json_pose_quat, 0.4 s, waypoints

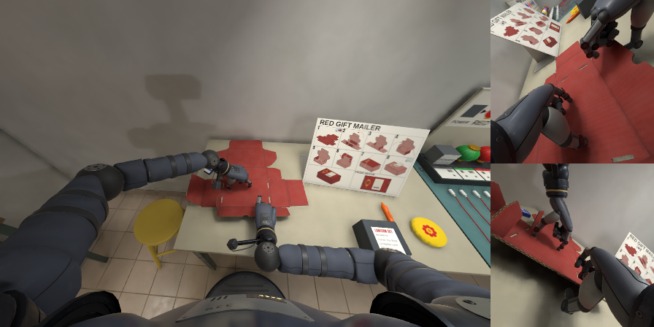R 398 -56 811, 46 -2 -89, 89 -5 46, 29, tips 16 16 107, 16 78 107, 6 44 74, -10 40 66, -22 39 60. L 525 25 796, 1 -1 -100, -14 99 -1, 53, tips 15 2 124, 15 -90 126, 6 -43 74, -10 -40 66, -22 -39 60. Base. Head 0 50. Camera 120 0 1444, 65 0 -76, 0 -100 0
{"right": {"position": [0.398, -0.056, 0.811], "rotation": [0.171, 0.706, 0.668, 0.163], "gripper": 0.029, "thumb": [0.016, 0.016, 0.107], "index": [0.016, 0.078, 0.107], "middle": [0.006, 0.044, 0.074], "ring": [-0.010, 0.040, 0.066], "little": [-0.022, 0.039, 0.060]}, "left": {"position": [0.525, 0.025, 0.796], "rotation": [0.006, -0.070, 0.997, -0.007], "gripper": 0.053, "thumb": [0.015, 0.002, 0.124], "index": [0.015, -0.090, 0.126], "middle": [0.006, -0.043, 0.074], "ring": [-0.010, -0.040, 0.066], "little": [-0.022, -0.039, 0.060]}, "base": [0.000, 0.000, 0.000], "head": [0.002, 0.874]}

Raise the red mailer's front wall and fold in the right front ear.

{"right": {"position": [0.403, -0.056, 0.809], "rotation": [0.169, 0.707, 0.668, 0.160], "index": [0.015, 0.078, 0.107], "middle": [0.006, 0.044, 0.075], "ring": [-0.010, 0.040, 0.067], "little": [-0.022, 0.040, 0.059]}, "left": {"position": [0.524, 0.028, 0.776], "rotation": [0.001, -0.070, 0.998, 0.001], "gripper": 0.051, "thumb": [0.014, -0.004, 0.125], "index": [0.014, -0.095, 0.125], "little": [-0.021, -0.039, 0.059]}, "head": [0.003, 0.872]}
